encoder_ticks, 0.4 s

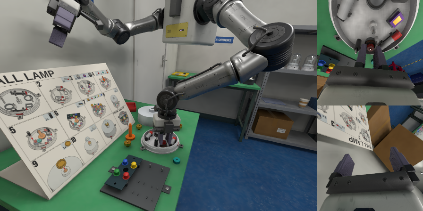R joints 67 -12 -49 55 49 -69 41, 661 185 403, 35 55 -76, -24 83 50, 94. L joints 32 62 -77 101 54 -59 116, 361 371 45, 0 0 -100, -94 35 0, 21. Torso joints 561. Base. Camera 655 778 380, -50 -79 -36, -86 51 7
2811,1916,1493,2676,2600,1262,2520,94,2416,2748,1175,3196,2657,1377,3370,21,561,0,0,2048

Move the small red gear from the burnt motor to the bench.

2811,1916,1493,2676,2600,1262,2520,94,2412,2741,1174,3183,2654,1384,3367,0,561,0,0,2048
